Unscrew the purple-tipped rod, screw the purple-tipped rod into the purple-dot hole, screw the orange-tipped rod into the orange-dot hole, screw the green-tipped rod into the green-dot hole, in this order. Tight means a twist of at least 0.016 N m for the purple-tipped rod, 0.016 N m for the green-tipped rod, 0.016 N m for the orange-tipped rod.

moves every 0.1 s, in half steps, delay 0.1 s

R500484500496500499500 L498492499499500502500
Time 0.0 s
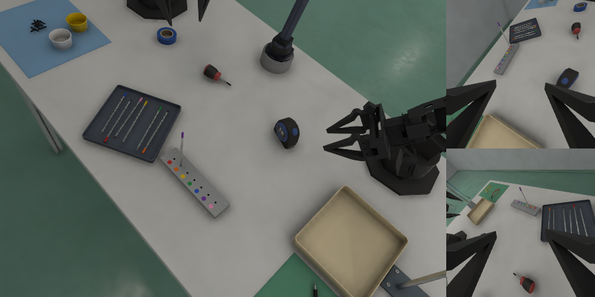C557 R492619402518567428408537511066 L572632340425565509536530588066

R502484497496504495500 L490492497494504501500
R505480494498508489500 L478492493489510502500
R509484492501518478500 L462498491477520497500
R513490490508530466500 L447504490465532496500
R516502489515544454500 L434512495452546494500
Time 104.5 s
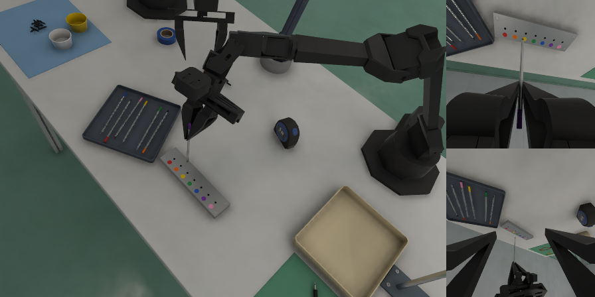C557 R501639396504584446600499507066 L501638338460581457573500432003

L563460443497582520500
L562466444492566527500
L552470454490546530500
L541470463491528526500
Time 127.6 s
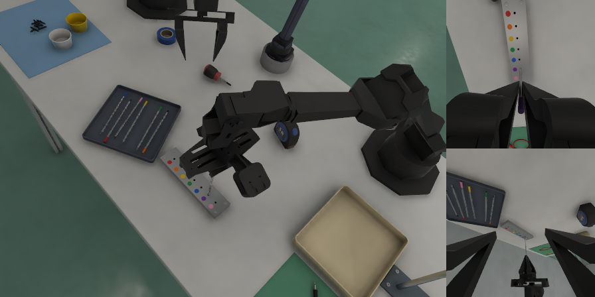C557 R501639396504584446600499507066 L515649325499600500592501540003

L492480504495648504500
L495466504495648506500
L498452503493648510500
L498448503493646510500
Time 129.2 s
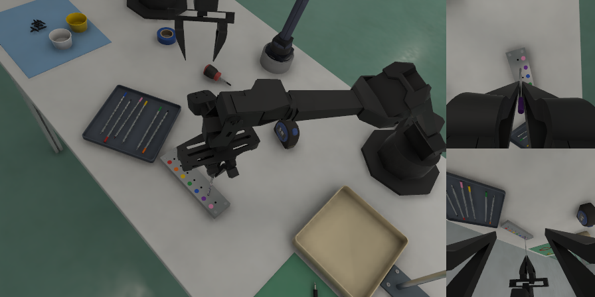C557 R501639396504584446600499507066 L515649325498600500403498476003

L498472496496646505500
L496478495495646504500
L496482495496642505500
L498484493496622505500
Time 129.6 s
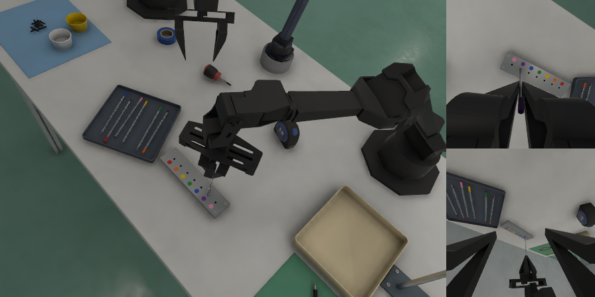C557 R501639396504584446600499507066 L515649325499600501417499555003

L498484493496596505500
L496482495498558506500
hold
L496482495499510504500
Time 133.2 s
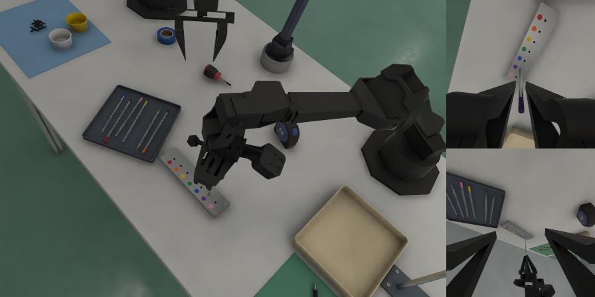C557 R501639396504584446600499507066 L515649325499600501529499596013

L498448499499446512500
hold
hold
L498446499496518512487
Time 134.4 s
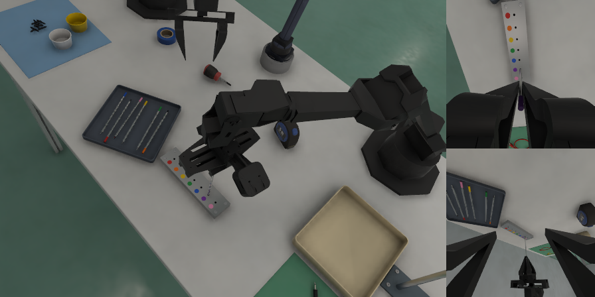C557 R501639396504584446600499507066 L515648325499600500587500549003

L493484502494648505500
L495470504494648508500
L495456506493648510500
L498454506493646510500
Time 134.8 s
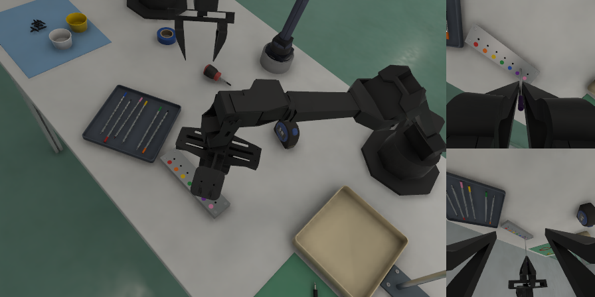C557 R501639396504584446600499507066 L515648325499600500595500468003

L500454507493646510500
L500454507493648510500
L500454507491648508500
L498452506491648508500
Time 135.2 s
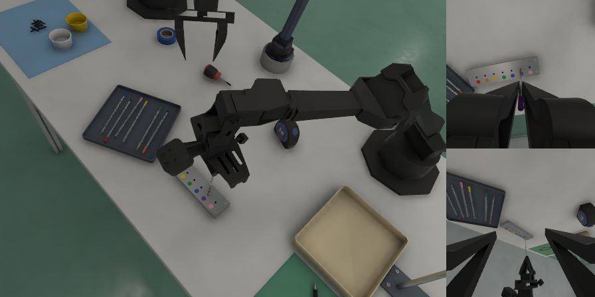C557 R501639396504584446600499507066 L515648325499600499541500409003

L499452504491646508500
L500452503493646510500
L502452501493646510500
L503452500494646508500
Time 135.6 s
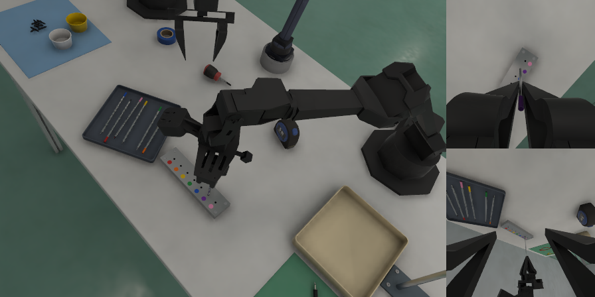C557 R501639396504584446600499507066 L515648325498600499451498413003

L503452500494646508500
L503452500492646507500
L501456498492644507500
L500470497494644505500
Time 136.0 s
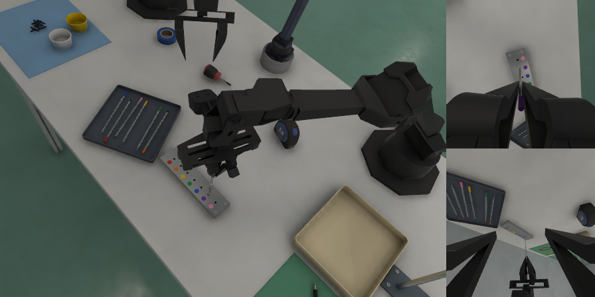C557 R501639396504584446600499507066 L515648325498600500406498467004

L497484498496646502500
L498488496496646502500
L498488496498642503500
L498488496498622503500
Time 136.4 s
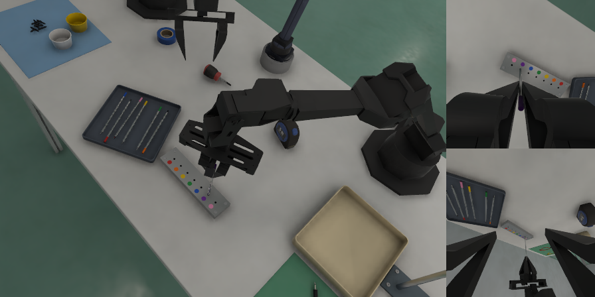C557 R501639396504584446600499507066 L515648325498600500412498547003

L498488496498596503500
L498488496498560503500
hold
hold
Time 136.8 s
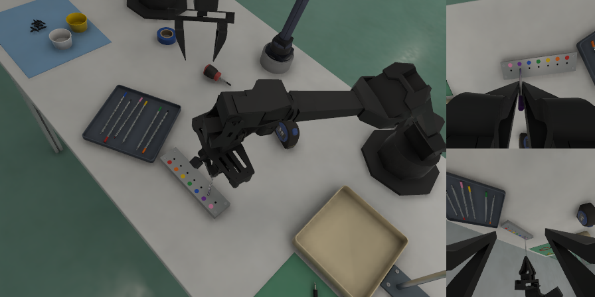C557 R501639396504584446600499507066 L515648325498600500446499584003

L498470499500484507510
L502454501500458510509
L500450503500420510500
L500450503502390511500
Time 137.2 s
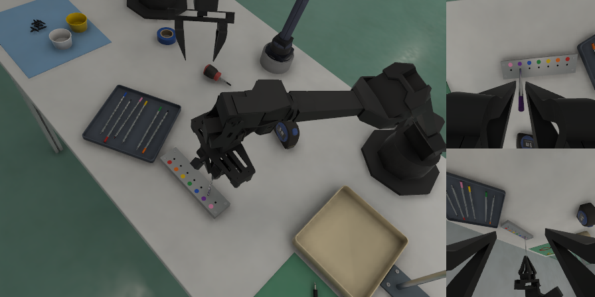C557 R501639396504584446600499507066 L515649325499600501433499574012

L499446504502370511500
L499450504502358511500
L498464503501354508500
L495480504501352506500
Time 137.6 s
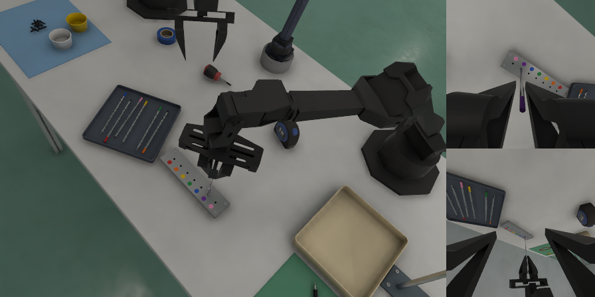C557 R501639396504584446600499507066 L515649325499600500400499507012

L494480501501352506500
L494480501501352506500
L493482500501354506500
L493482500501352506500
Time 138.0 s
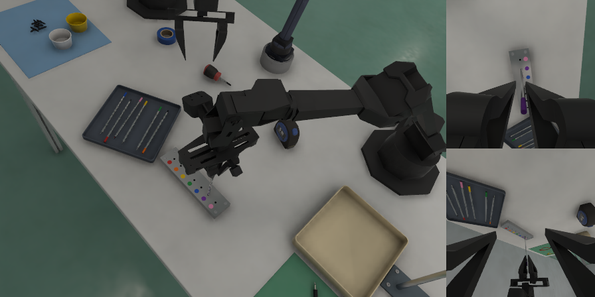C557 R501639396504584446600499507066 L515649326499600500422499438012

L493482500502352504500
L496484499502352504500
L497484498503352502500
L497484498502352504500
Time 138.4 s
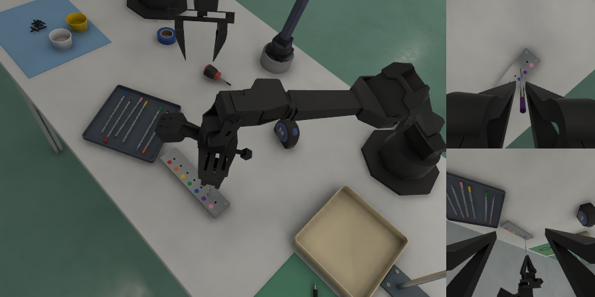C557 R501639396504584446600499507066 L515649325499600499504499400012

L496484495503352502500
L496484495502352504500
L498484493502350504500
L499484494502350504500
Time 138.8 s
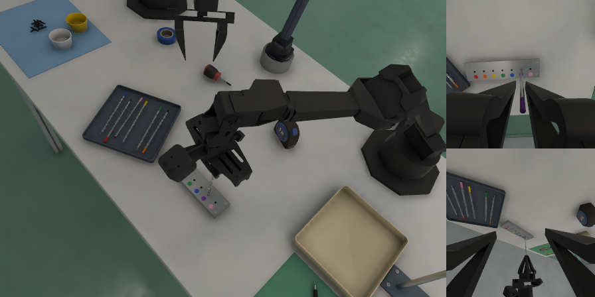C557 R501639396504584446600499507066 L514649325499600500577500436012

L499482494502350504500
L499480494504352505500
L501466496504352508500
L502452497504352511500
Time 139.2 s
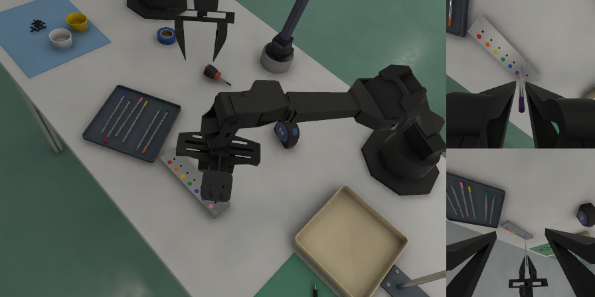C557 R501639396504584446600499507066 L515649325499600500599501515012

L503448500504352511500
L502444501503352512500
L500442500503354512500
L498442499502360511500
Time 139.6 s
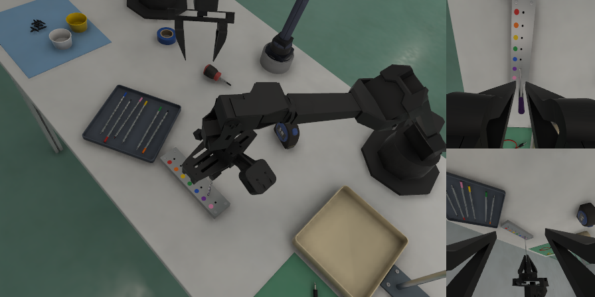C557 R501639396504584446600499507066 L515649325499600501564500577012

L498446499502382511500
L498448499500410513500
L498448499499446512500
hold
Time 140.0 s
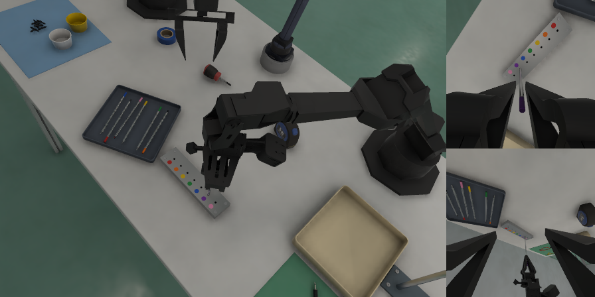C557 R501639396504584446600499507066 L515649325499600501502499600012

hold
L495462496497516508487
L492476497496544505500
L493480500496582505500
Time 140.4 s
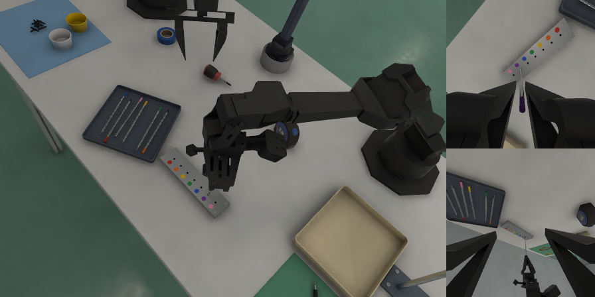C557 R501639396504584446600499507066 L515648325498600501507499600004

L494488498496612502500
L496488499495634504500
L494486501495644504500
L494486501495646504500
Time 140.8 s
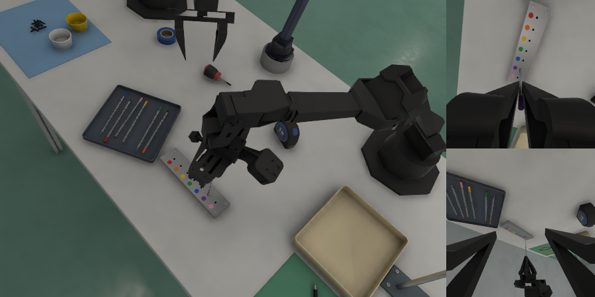C557 R501639396504584446600499507066 L515648325499600501560500580003

L494486501495646504500
L493484502495646504500
L493480502495646504500
L495468504492648507500
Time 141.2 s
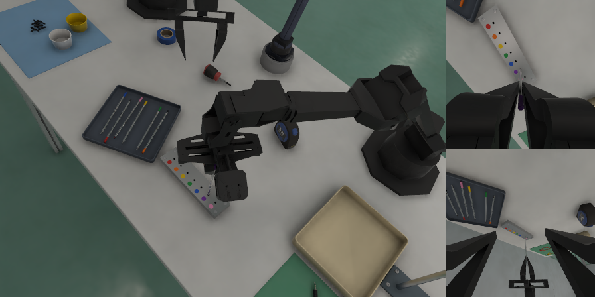C557 R501639396504584446600499507066 L515648325499600500599501510003

L496456505493648510500
L496454505492648511500
L495452506493646510500
L496452505493646510500
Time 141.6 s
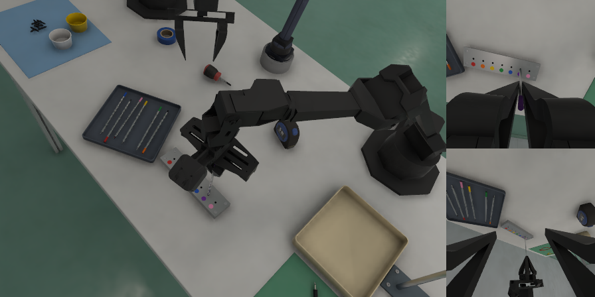C557 R501639396504584446600499507066 L515648325499600500567500426003

L496452505491646508500
L498452506493648510500
L498452506493648510500
L499452504493648510500
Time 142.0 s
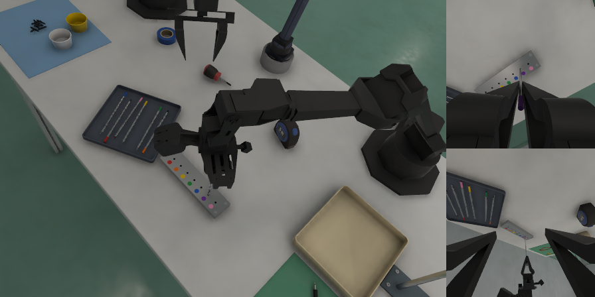C557 R501639396504584446600499507066 L515648325499600499491499400003

L499452502493646510500
L500452500493646510500
L501452498493646510500
L501452498493646510500
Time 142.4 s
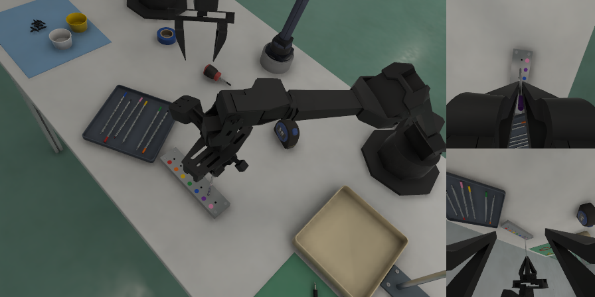C557 R501639396504584446600499507066 L515648325498600499427498431003

L501456498493646510500
L500468497495646506500
L500480497498646503500
L498484496496644502500
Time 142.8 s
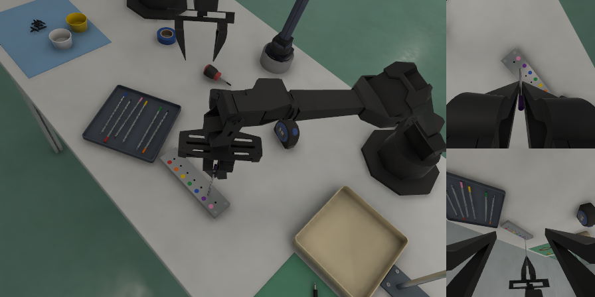C557 R501639396504584446600499507066 L515648325498600500402498518003

L498486496496640502500
L498486496498622503500
L498486496498596503500
L498486496499560504500
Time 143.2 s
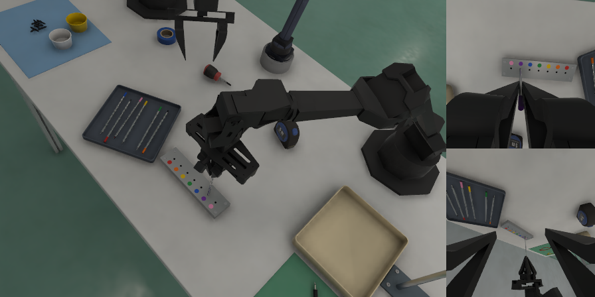C557 R501639396504584446600499507066 L515648325498600501433499574003

hold
hold
L501468498500484507510
L503454500497458510500
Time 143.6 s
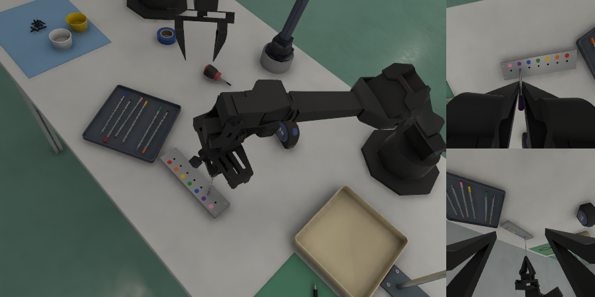C557 R501639396504584446600499507066 L515648325498600501447498585009

L503450502499422512500
L500444503499392512500
L499440504500370513500
L496448505502358511500
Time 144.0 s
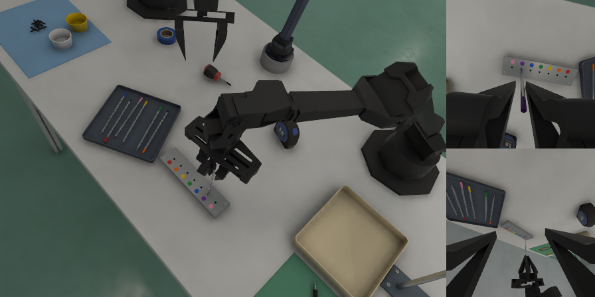C557 R501639396504584446600499507066 L515649325499600500411499546013

L496462502501354508500
L494476501501352506500
L494480501501352506500
L494480501502352504500
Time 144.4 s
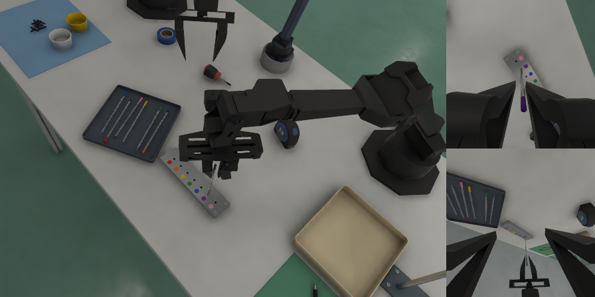C557 R501639396504584446600499507066 L515649325498600500403498475013

L494482501502352504500
L494484501502352504500
L494486501502352504500
L494486501502352504500
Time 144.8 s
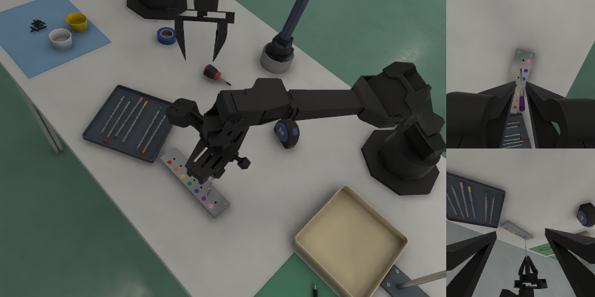C557 R501639396504584446600499507066 L515648325498600499463499407013

L496486499502352504500
L496486499502352504500
L497484498503352502500
L498484496503352502500
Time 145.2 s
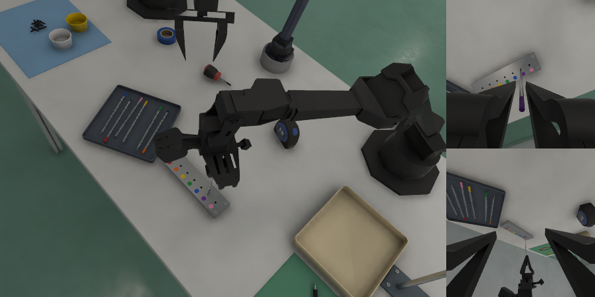C557 R501639396504584446600499507066 L515648325499600499535500406013

L498484496503352502500
L496484495502350504500
L498484496502350504500
L498482496504350505500
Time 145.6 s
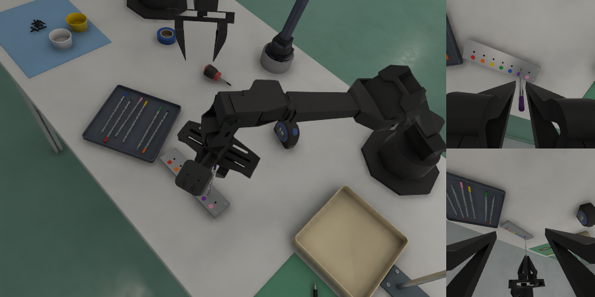C557 R501639396504584446600499507066 L515648325499600500596501474013

L498466499504352508500
L498452499504352511500
L498448499503352512500
L500446497502352511500
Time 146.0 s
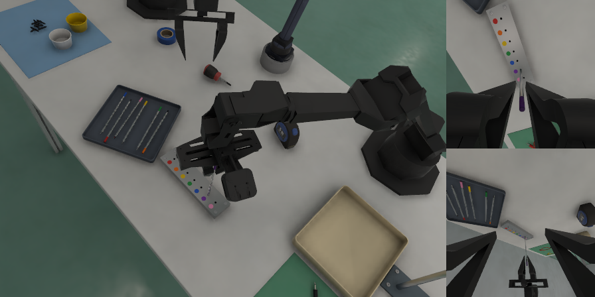C557 R501639396504584446600499507066 L515648325499600501589500545013

L501444498502354511500
L502444497502360511500
L502444497502382511500
L502446497500410513500
